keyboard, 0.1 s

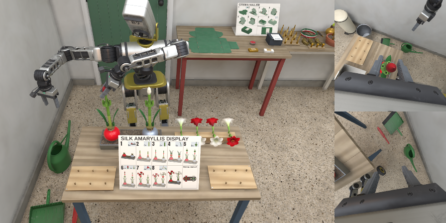R -655 1044 1156, 0 100 0, -96 0 28, 64. L -311 862 1053, -60 79 -11, -17 1 99, 40. Base. Camera 1254, 2 68 73, 100 -3 0

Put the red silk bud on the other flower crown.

-
